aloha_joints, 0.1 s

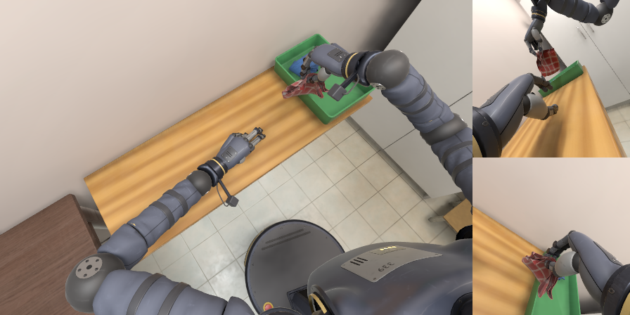R joints 56 27 -41 114 33 -89 37, 581 -84 207, 25 8 -97, 93 28 26, 0, tips 15 39 124, 23 54 126, 6 53 125, -10 43 56, -22 42 51. L joints 74 59 -112 106 49 24 17, 494 96 47, 32 -63 -71, -32 64 -70, 41, tips 14 -36 125, 21 -90 125, 4 -93 125, -10 -40 66, -21 -39 59. Torso joints 638. Base. Camera 228 238 751, 33 -10 -94, -32 -95 -1
[1.284, 1.022, -1.952, 1.857, 0.861, 0.418, 0.294, 0.43, 0.014, -0.036, 0.125, 0.021, -0.090, 0.125, 0.004, -0.093, 0.125, -0.010, -0.040, 0.066, -0.021, -0.039, 0.059, 0.976, 0.474, -0.723, 1.995, 0.572, -1.554, 0.653, 0.00, 0.015, 0.039, 0.124, 0.023, 0.054, 0.126, 0.006, 0.053, 0.125, -0.010, 0.043, 0.056, -0.022, 0.042, 0.051, 0.638, 0.000, 0.000, 0.000]

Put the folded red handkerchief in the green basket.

[1.285, 1.022, -1.952, 1.856, 0.861, 0.419, 0.295, 0.43, 0.014, -0.036, 0.125, 0.021, -0.090, 0.126, 0.004, -0.094, 0.125, -0.010, -0.040, 0.066, -0.021, -0.039, 0.059, 0.994, 0.509, -0.686, 1.883, 0.638, -1.486, 0.556, 0.00, 0.018, 0.063, 0.113, 0.021, 0.041, 0.119, 0.005, 0.043, 0.119, -0.011, 0.043, 0.056, -0.021, 0.042, 0.051, 0.638, 0.000, 0.000, 0.000]
